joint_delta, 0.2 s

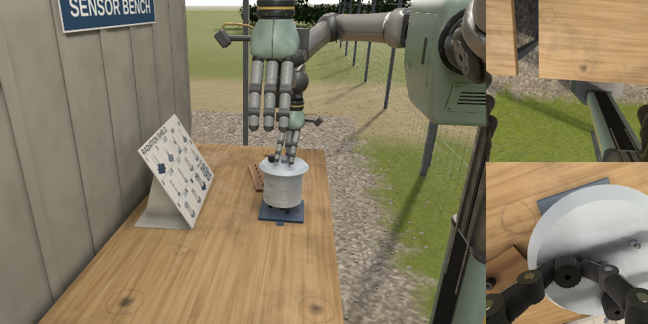R joints 90 50 -106 121 -74 -9 82, 431 -219 207, 2 4 -100, 22 98 4, 20, tips 0 -19 145, 23 78 144, 0 18 147, -23 89 140. L joints 156 51 -140 113 -84 36 -134, 448 353 496, 0 0 -100, 0 -100 0, 126, tips 0 76 145, 23 -74 147, 0 -74 147, -23 -74 147. Torso joints 941. Base. Camera 396 996 660, 15 -91 -38, -99 -16 0

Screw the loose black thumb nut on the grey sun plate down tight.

R500499502501498500516501t500499499i500500500m500501499r500500500 B500500500
